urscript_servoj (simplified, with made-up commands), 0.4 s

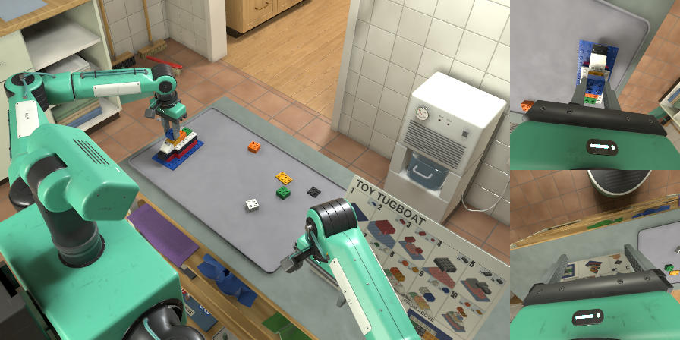R joints 100 65 -78 131 -72 103 -111, 405 -276 255, 0 0 -100, 0 100 0, 110. L joints 94 71 -99 99 91 -85 39, 558 467 103, 0 0 -100, -19 98 -1, 31. Torso joints 598. Base. Camera -74 -566 1158, 49 50 -72, 72 -69 1
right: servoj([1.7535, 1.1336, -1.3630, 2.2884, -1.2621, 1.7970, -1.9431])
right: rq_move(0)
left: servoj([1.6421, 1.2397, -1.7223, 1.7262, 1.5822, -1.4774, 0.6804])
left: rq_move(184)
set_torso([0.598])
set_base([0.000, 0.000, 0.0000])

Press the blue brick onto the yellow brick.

left: servoj([1.6361, 1.2414, -1.7236, 1.7308, 1.5786, -1.4706, 0.6837])
left: rq_move(212)
set_base([0.000, 0.000, -0.0003])
